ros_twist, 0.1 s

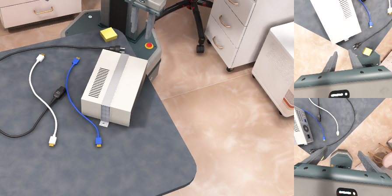R 623 49 269, 0 0 -100, 0 -100 0, 128. L 503 421 183, 2 0 -100, 1 -100 0, 46. Camera 1508 901 1254, -56 -23 -79, -50 86 10

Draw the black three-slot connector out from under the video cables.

right_twist: {linear: {x: 0.000, y: 0.000, z: 0.000}, angular: {x: 0.00, y: 0.00, z: 0.00}}
right_gripper: {position: 0.128}
left_twist: {linear: {x: 0.187, y: -0.107, z: -0.032}, angular: {x: 0.01, y: -0.05, z: 0.02}}
left_gripper: {position: 0.046}
